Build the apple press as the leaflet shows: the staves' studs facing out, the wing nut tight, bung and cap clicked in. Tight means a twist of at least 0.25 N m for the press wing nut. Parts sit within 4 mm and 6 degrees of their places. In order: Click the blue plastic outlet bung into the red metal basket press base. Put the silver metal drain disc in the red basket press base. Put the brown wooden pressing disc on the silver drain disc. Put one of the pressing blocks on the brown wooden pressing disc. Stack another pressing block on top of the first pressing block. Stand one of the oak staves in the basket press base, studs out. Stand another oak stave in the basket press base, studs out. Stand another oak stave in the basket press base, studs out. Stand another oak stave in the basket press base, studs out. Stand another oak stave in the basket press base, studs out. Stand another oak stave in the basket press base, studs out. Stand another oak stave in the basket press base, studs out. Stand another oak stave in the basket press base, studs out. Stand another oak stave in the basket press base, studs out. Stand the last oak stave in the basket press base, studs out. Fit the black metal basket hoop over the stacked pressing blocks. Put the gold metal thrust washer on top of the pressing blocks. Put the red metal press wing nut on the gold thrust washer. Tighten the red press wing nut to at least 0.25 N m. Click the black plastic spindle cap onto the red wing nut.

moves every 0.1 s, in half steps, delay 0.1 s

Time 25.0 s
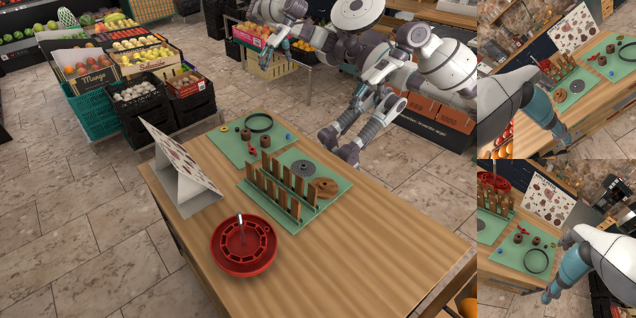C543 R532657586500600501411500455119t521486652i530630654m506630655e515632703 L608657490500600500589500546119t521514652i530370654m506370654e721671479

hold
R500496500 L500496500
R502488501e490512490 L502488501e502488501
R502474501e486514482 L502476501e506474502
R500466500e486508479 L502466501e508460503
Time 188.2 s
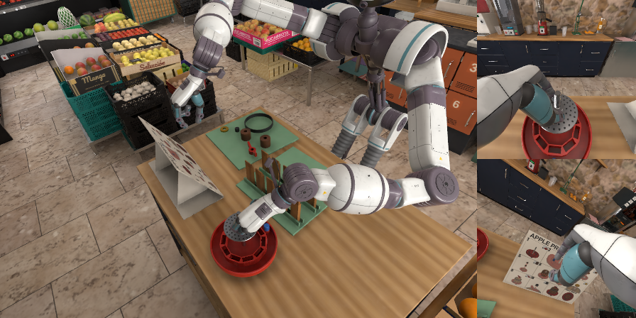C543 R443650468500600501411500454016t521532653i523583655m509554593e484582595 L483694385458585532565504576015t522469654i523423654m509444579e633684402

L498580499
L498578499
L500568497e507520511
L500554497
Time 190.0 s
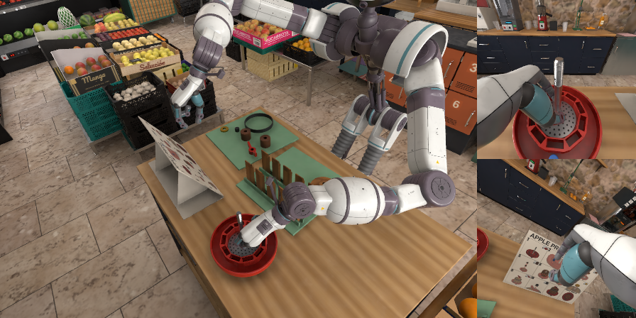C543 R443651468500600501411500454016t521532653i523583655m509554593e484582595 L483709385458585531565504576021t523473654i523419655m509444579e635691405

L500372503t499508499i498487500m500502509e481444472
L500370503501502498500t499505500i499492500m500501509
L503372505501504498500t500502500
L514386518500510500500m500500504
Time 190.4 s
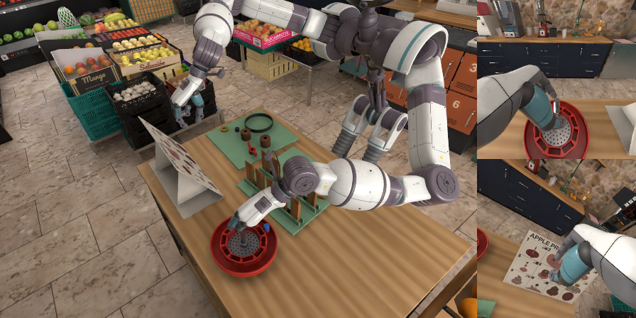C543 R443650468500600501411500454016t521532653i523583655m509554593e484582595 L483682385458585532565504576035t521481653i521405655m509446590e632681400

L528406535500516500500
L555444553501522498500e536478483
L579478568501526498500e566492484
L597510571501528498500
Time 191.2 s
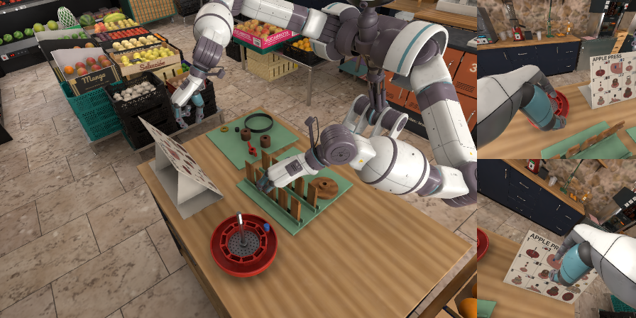C543 R443650468500600501411500454016t521532653i523583655m509554593e484582595 L512671409470586542585503553035t522481653i521404655m509446593e653675395

L604536565502530497500e607484503
L603540566504530498500
L603542566504530498500
L602548568502530497500
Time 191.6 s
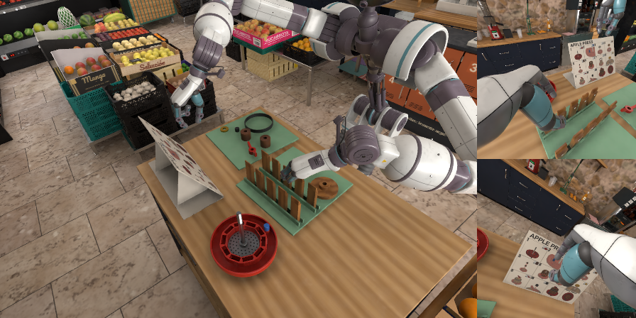C543 R443650468500600501411500454016t521532653i523583655m509554593e484582595 L534678423480586548594502535035t522481653i521404655m509446593e675673396

L598548567501528498500
L592558567501528498500
L585570567502528497500
L574584561502520497500
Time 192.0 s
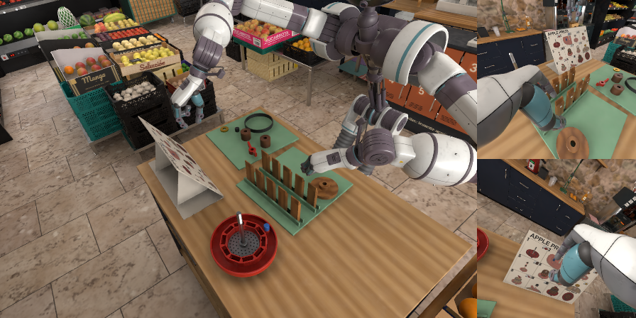C543 R443650468500600501411500454016t521532653i523583655m509554593e484582595 L554689437490586550599502516035t522481653i521404655m509446593e695666399

L562598551504512498500e557468515
L541602535503506500500
L522594520
L508570506
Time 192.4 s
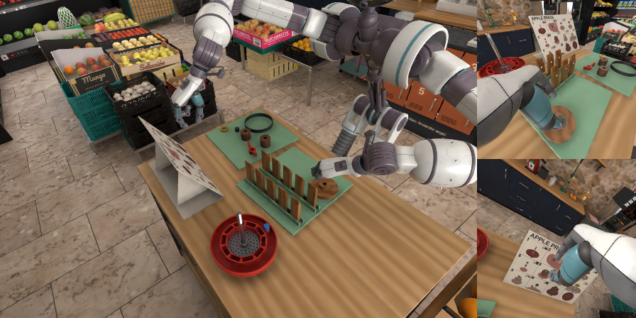C543 R443650468500600501411500454016t521532653i523583655m509554593e484582595 L565708447495585552600501508035t522481653i521404655m509446593e706661403

L502546501
L500522500
hold
hold
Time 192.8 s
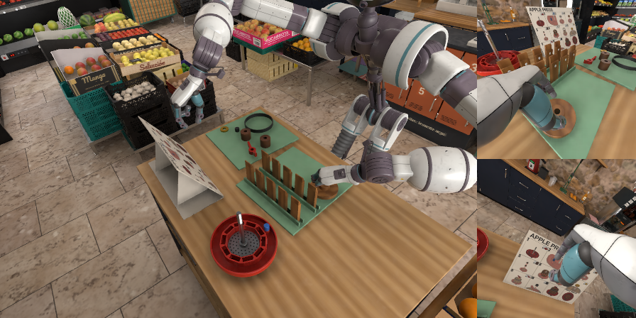C543 R443650468500600501411500454016t521532653i523583655m509554593e484582595 L566717447495585552600501508035t522481653i521404655m509446593e707665404

hold
L500516500
L500530500500500497500
L500536500
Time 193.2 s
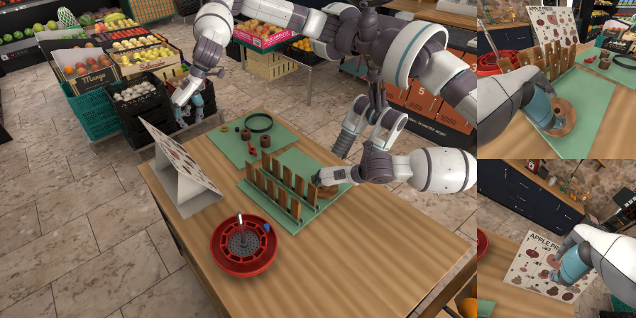C543 R443650468500600501411500454016t521532653i523583655m509554593e484582595 L566718447495585552600501508035t522481653i521404655m509446593e707665404

L500530500
L500518500
hold
hold
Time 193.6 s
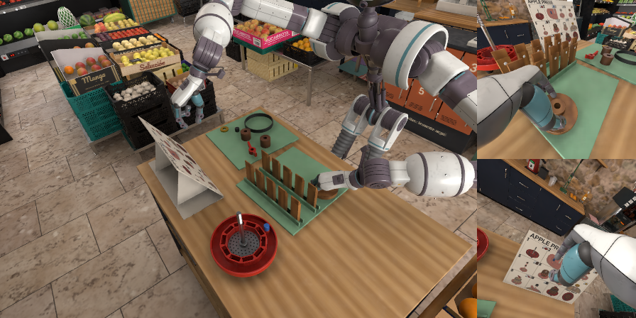C543 R443650468500600501411500454016t521532653i523583655m509554593e484582595 L566723447496585552600500508035t522481653i521404655m509446593e707668405

hold
Lt500498500i500503500
Lt500495500i501506500
Lt500495500
Lt500495500i501506500
Lt500496500i501506500
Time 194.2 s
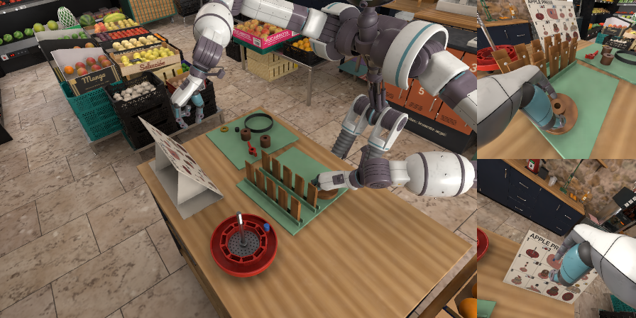C543 R443650468500600501411500454016t521532653i523583655m509554593e484582595 L566723447496585552600500508029t522477653i522409655m509446593e707668405

Lt500496500i501506500
Lt500501500i501506500
Lt500497499i500503499
Lt500491498i500509498m500500497
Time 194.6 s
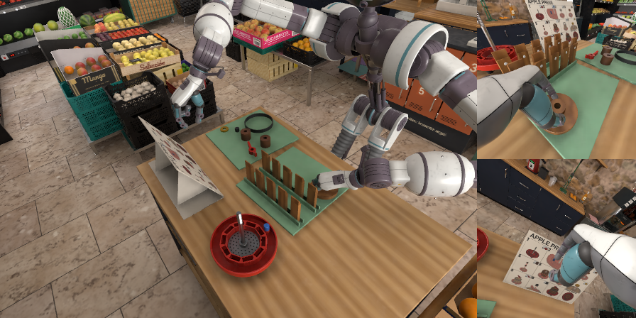C543 R443650468500600501411500454016t521532653i523583655m509554593e484582595 L566723447496585552600500508025t522475654i523414655m509446593e707668405

Lt501483497i501514496m500501496
L500498500t501482497i502515496
L500484500i503516496m500500496
L500464500m500500496
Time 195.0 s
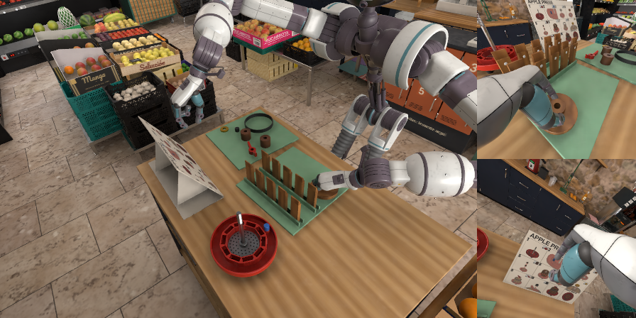C543 R443650468500600501411500454016t521532653i523583655m509554593e484582595 L566723447496585552600500508022t521473653i523415655m509447589e707668405

L497430498500494500500i502516496m500500496
L495402496500488500500t503484497m500500496
L489384491500478500500
L480380487500472500500m500500496
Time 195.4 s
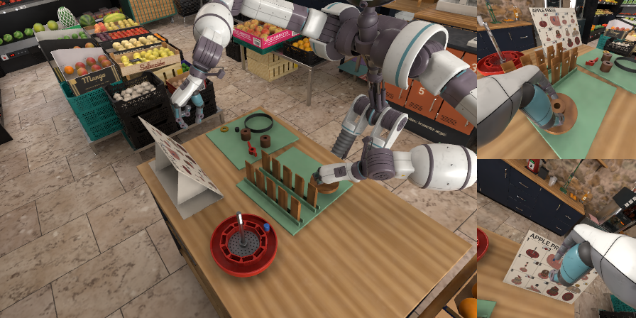C543 R443650468500600501411500454016t521532653i523583655m509554593e484582595 L565711447494586551599500512022t520473653i523415654m509447585e708662403

L465384477500468500500
L452392467502466501500m500499497
L438404459502466501500
L429414454500466500500
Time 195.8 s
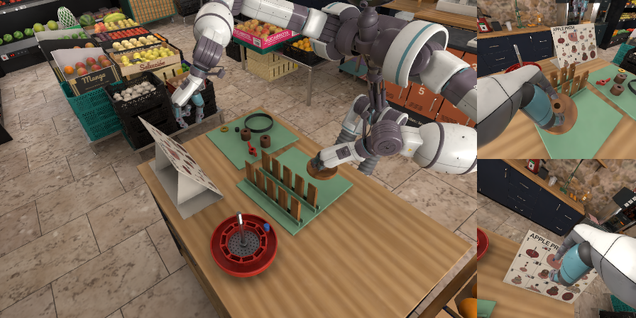C543 R443650468500600501411500454016t521532653i523583655m509554593e484582595 L558687442483585549594500534022t521473653i523415654m509446581e704657400

L421422448500466500500m500498499
L415430443499466502500
L411440442499466502500
L407448440498464499500
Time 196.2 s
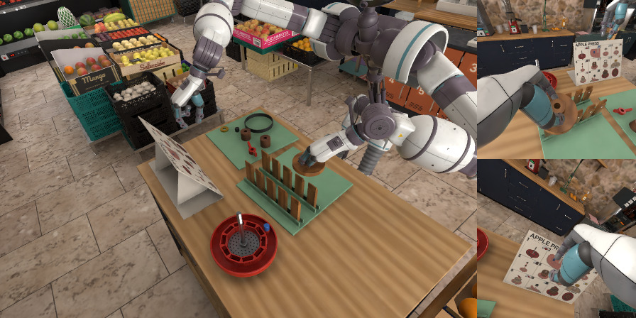C543 R443650468499600501411500454016t521532653i523583655m509554593e484582595 L542670431471585544583500555023t521473653i523415654m509444579e685668397

L406456436498464499500
L404462434497466500500
L404472432497466500500
L402480430497464500500
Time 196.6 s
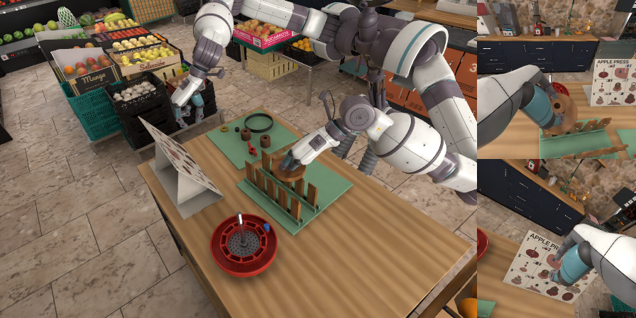C543 R443650468499600501411500454016t521532653i523583655m509554593e484582595 L523660417461585536567499574023t521473653i523415654m509444579e660672394

L402492428497464500500e395498507
L402504428497466500500e403496510
L404516424497466500500e409500515
L407528427497468500500e417504518
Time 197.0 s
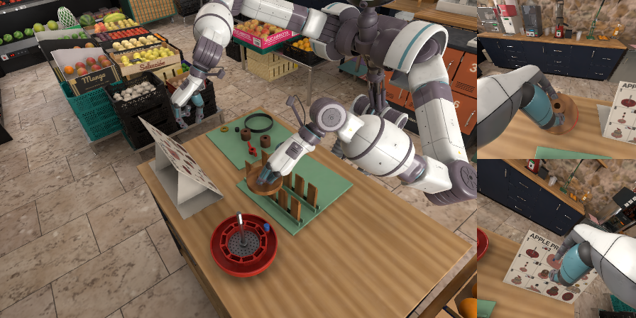C543 R443651468500600501411500454016t521532653i523583655m509554593e484582595 L503657401454585525547499588023t521473653i523415654m509444579e638672395

L420540434497476500500e434506519
L435546446497486500500e454510517
L462540467e479512511
L486534486e497514508
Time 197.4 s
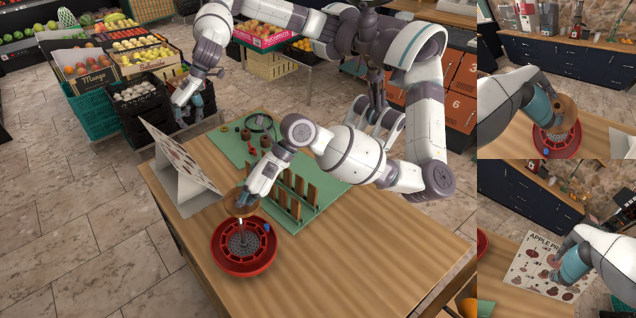C543 R442650468499600501411500454016t521532653i523583655m509554593e484582595 L486664387451585517532499595023t521473653i523415654m509444579e624672399

L500520497t504483497e505510504
Le504504501
hold
hold
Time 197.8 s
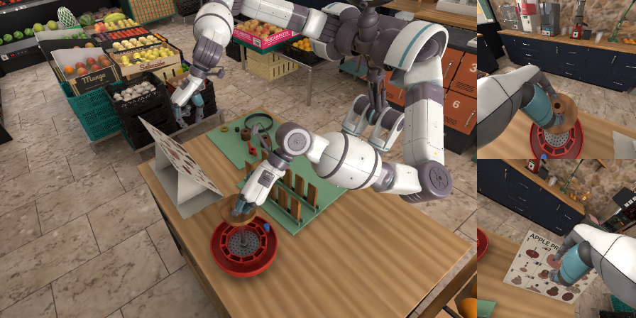C543 R443650468499600501411500454016t521532653i523583655m509554593e484582595 L484668385450585516531500595023t522473653i523415654m509444579e624674399

hold
hold
L500502500
L500506500
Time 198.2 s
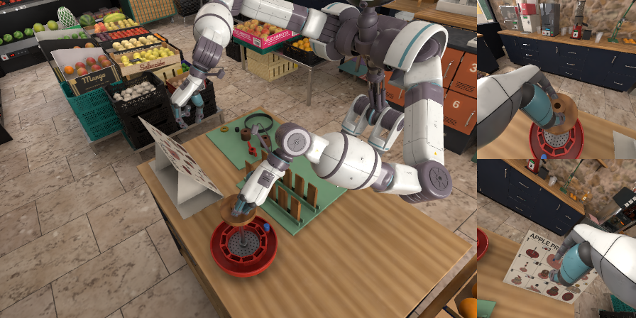C543 R443651468500600501411500454016t521532653i523583655m509554593e484582595 L484668385450585516531500595023t522473653i523415654m509444579e624674399

L498510499
L498512499500498500500
L500512500
L500510500
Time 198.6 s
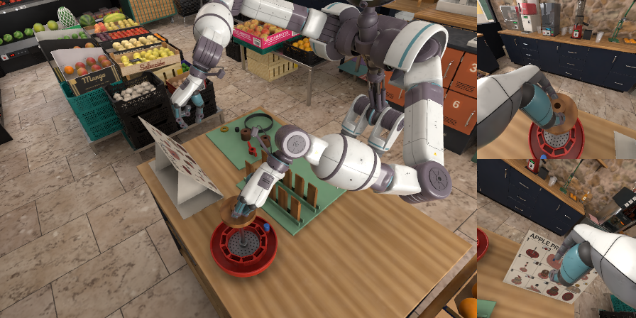C543 R443650468500600501411500454016t521532653i523583655m509554593e484582595 L484670385450585516530500595023t522473653i523415654m509444579e624675400

L500510500
L500510500
L500510500
hold
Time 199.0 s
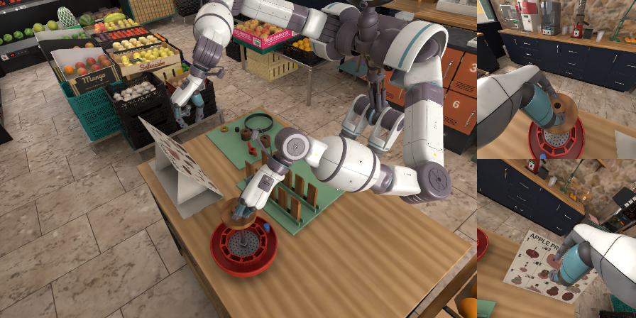C543 R443650468500600501411500454016t521532653i523583655m509554593e484582595 L484673385450585516530500595023t523473653i523415654m509444579e624676400

hold
Lt501483496
hold
L500508500
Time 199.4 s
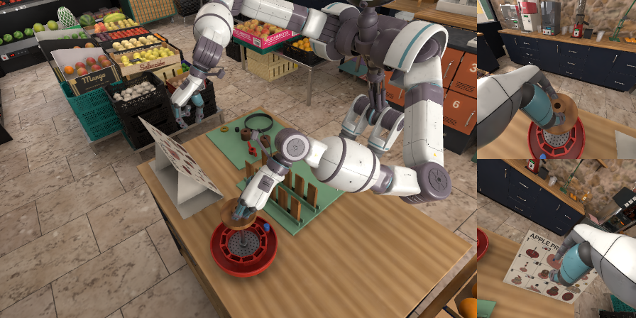C543 R443650468500600501411500454016t521532653i523583655m509554593e484582595 L484673385450585516530500595023t522473653i523415654m509444579e624677400

L501526498
L501550498
L501570498
L500582497e524530509
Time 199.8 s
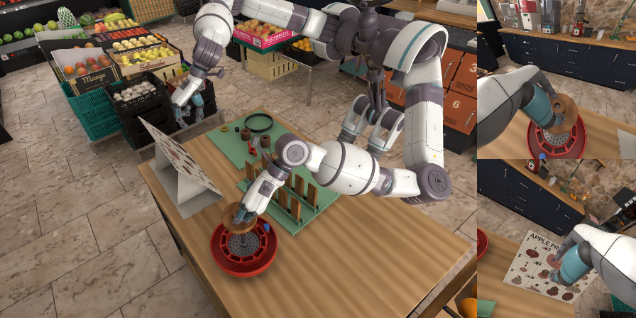C543 R443650468500600501411500454016t521532653i523583655m509554593e484582595 L484680385450585516530500595023t522473653i523415654m509444579e626679401

L500588497e524530509
L500584497499500502500e521532512
L501586498e519534515
L501578498e517530514
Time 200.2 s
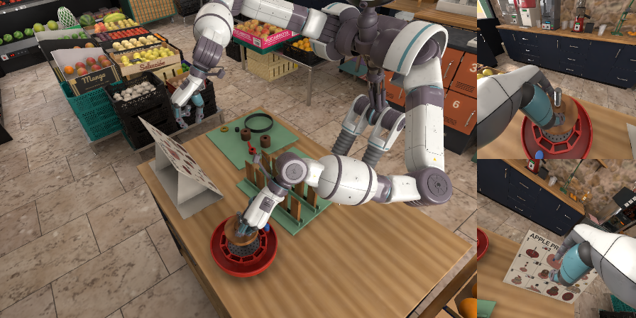C543 R443650468500600501411500454016t521532653i523583655m509554593e484582595 L484697385450585516531500595023t522473653i523416654m509444579e630686403

L501570498500500500500
L500552497
L500532497
L501518498
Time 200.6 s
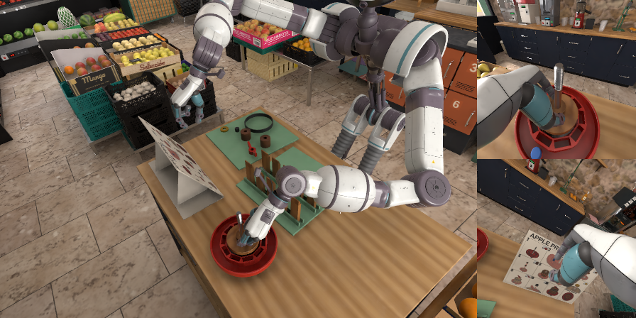C543 R443650468500600501411500454016t521532653i523583655m509554593e484582595 L484710385450585516531500595023t522474653i523416654m509444579e632691406

hold
hold
hold
R505504517t500496500i500504500 Lt501491499i501508499
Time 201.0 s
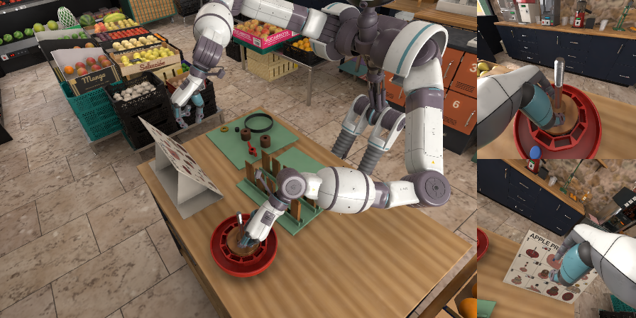C543 R443650468500600501411500454016t521532653i523583655m509554593e484582595 L484712385450585516531500595023t522474653i523416654m509444579e633692407

R510508539498496499500t500493500i499507500 L500496497t499500500i500501500
R521516570494484495500t500490500i499510500 Lt500501500i500499500
R534528596489472491500t500489500i499511500e503544635 L500492500
R543542610484462488500t500488500i499511500e511560657 L499480502t500499500i500498500
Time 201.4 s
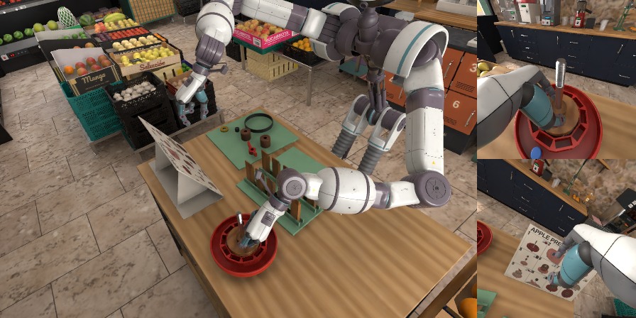C543 R446653478501600499415500447028t521525653i522591655m509554593e483585605 L484712384450585516531500595026t522477653i523416654m509444579e633692406

R550550611481454485500e520576659 L498460503t500499500i500498500
R555558605482452484500t500495500e528584649 L499430502t500504500i499494500m500500501
R556564600485452480500e532586630 L502404501t500507500i499490500m500501506
R558566594486452479500i500501500e535584611 L500386500t500505500i499491500m500500507
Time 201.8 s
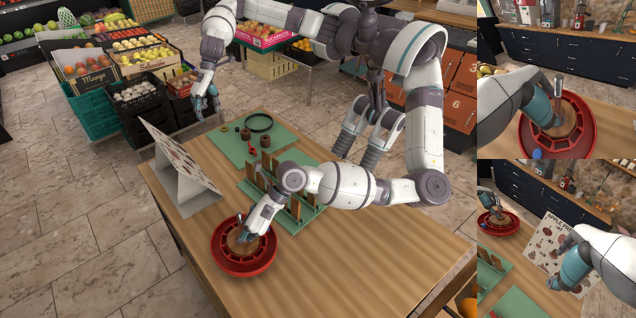C543 R457664500513599490436500424042t521515653i521600655m509554593e487599636 L484701385450585516531501595029t522478653i522412655m509444579e632689405

R558572591487452477500e535576591 L503388500t500501500m500500507
R557580586489452476500 L510408497m500500507
R555582582491452475500 L523430487500502497500i500499500m500501506
R556586577493452477500 L554458471498502493500m500501505e535468474
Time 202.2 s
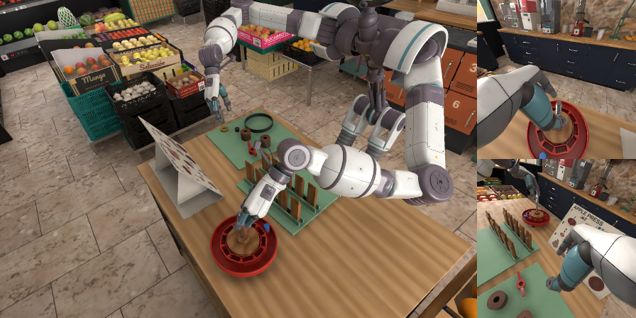C543 R470678518531595489465501406043t521514653i521601655m509554593e494614656 L486680385450585515531501595035t522480653i521404655m509445589e628681401

R555590572494452475500 L585478457496502486500e565466470
R556596565497452475500 L605492451495502481500e579466471
R553598559500456477500 L611496450495504478500e581466475
R543598549501470483500 L611506450493504477500e583466479
